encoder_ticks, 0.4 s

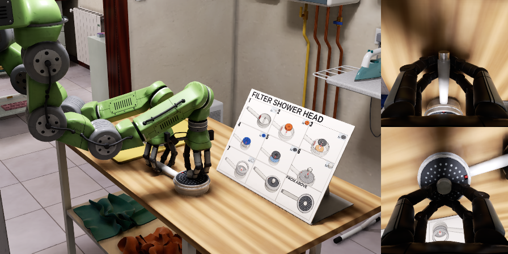R joints 14 -5 54 65 117 151 26, 498 -303 55, 0 1 -100, 22 97 1, 22, tips 18 -19 145, 18 19 146, -18 5 144, -18 -5 145. L joints -40 31 1 77 126 141 -11, 469 -133 17, 0 -1 -100, 100 5 0, 17, tips 18 15 146, 18 -18 146, -18 -18 146, -18 16 146. Torso joints 702. Base. Camera -371 -1481 806, 54 75 -38, 81 -58 0
2210,1990,2659,2793,3384,3770,2343,22,18,-19,145,18,19,146,-18,5,144,-18,-5,145,1589,2401,2061,2929,3479,3648,1924,17,18,15,146,18,-18,146,-18,-18,146,-18,16,146,702,0,0,2048

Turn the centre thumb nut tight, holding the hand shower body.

2232,1974,2659,2814,3370,3785,2905,8,19,10,131,18,-24,120,-18,-32,117,-18,32,116,1589,2402,2060,2927,3477,3648,1925,3,18,-14,129,19,21,121,-17,19,126,-17,-16,131,703,0,0,2048
